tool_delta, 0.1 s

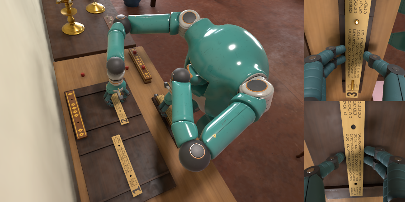R -91 768 559, -2 100 -2, -91 -3 -42, 39, tips 0 -29 145, 12 27 146, -12 26 146. L 166 747 504, 0 100 -1, 92 1 40, 33, tips 0 26 145, 12 -24 146, -12 -24 146. Base. Camera 793, 9 80 60, 99 -11 0

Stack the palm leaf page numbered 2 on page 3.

R500500502499500500493t500504500i500496500m500496500 L500499498500500500503t500502500i500498500m500498500 B500500500
